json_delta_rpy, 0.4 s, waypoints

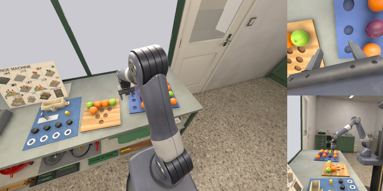R 548 98 101, 9 2 -100, 6 -100 -1, 70. Base. Camera 16 131 703, 63 -19 -75, -29 -96 0

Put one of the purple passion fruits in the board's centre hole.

{"arm": {"position": {"x": 3.7, "y": -132.0, "z": -10.3}, "rotation": {"roll": -0.5, "pitch": -0.2, "yaw": 0.6}}, "base": {"forward": -0.1, "left": 0.1, "turn_left": 0.0}}
